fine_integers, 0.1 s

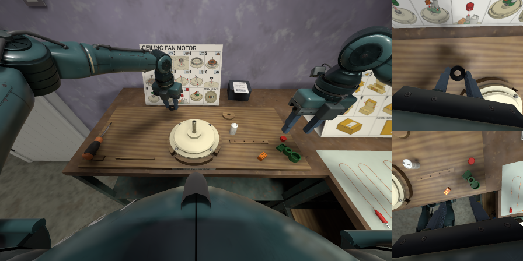R 371 -300 178, 0 0 -100, -1 -100 0, 55. L 599 113 88, 15 -3 -99, -27 -96 -1, 34. Base. Head 0 48. Camera 108 0 464, 67 0 -74, 0 -100 0
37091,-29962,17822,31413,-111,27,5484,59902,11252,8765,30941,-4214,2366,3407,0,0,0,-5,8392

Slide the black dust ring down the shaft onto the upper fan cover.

37088,-29976,17830,31413,-115,33,5484,56009,8655,11366,30928,-4215,2272,2330,0,2,4,-19,8374
